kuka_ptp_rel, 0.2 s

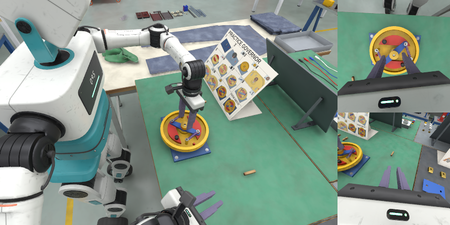R joints -4 58 11 124 -110 59 -6, 499 -301 157, 69 40 -60, 50 -86 0, 21. L joints 85 18 -84 90 -91 94 -85, 453 33 112, -5 -3 -100, -40 92 -1, 60. Torso joints 394. Base. Camera 359 -446 735, 3 65 -76, 100 -5 0

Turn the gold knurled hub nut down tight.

L: PTP_REL {A1 0.08, A2 1.16, A3 2.32, A4 -2.34, A5 4.04, A6 1.16, A7 3.43}
